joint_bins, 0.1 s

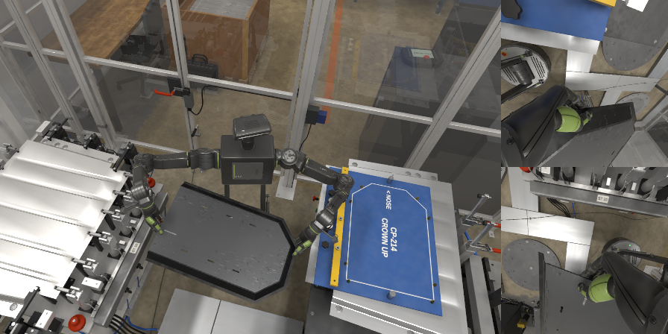R joints 119 82 -93 97 -73 91 -27, 458 -408 426, 64 61 -47, -31 -35 -88, 0, tips 15 41 123, 20 55 126, 6 53 125, -11 54 120, -27 53 109. L joints 69 66 -59 105 101 -63 157, 529 210 348, 54 -83 -16, 10 -13 99, 0, tips 23 -50 121, 19 -61 126, 5 -50 125, -13 -49 122, -27 -51 109. Torso joints 420. Base. Camera 1221 -53 1865, -62 4 -78, 2 100 3

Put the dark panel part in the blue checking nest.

128 128 128 128 128 128 128 0 128 128 128 128 128 128 128 128 128 128 128 128 128 128 128 128 128 128 128 128 128 128 0 128 128 128 128 128 128 128 128 128 128 128 128 128 128 128 128 132 128 132
